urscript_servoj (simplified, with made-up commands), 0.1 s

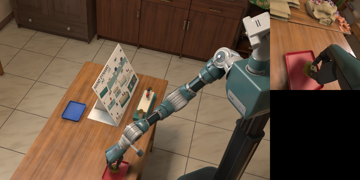R joints 32 12 -29 70 13 -57 18, 655 -86 54, 0 0 -100, 99 13 0, 3, tips 15 34 124, 16 60 125, 7 44 67, -10 42 59, -21 40 54. Torso joints 805. Base. Camera 983 747 1481, -31 -64 -70, -92 39 6
servoj([0.5505, 0.2097, -0.5145, 1.2183, 0.2314, -1.0030, 0.3130])
rq_move(246)
set_thumb([0.015, 0.034, 0.124])
set_index([0.016, 0.060, 0.125])
set_middle([0.007, 0.044, 0.067])
set_ring([-0.010, 0.042, 0.059])
set_little([-0.021, 0.040, 0.054])
set_torso([0.805])
set_base([0.000, 0.000, 0.0000])

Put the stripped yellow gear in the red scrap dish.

servoj([0.5572, 0.2179, -0.5709, 1.1585, 0.2386, -0.9346, 0.3525])
rq_move(255)
set_thumb([0.015, 0.036, 0.123])
set_index([0.017, 0.057, 0.124])
set_middle([0.007, 0.045, 0.067])
set_ring([-0.010, 0.042, 0.060])
set_base([0.000, 0.000, -0.0002])
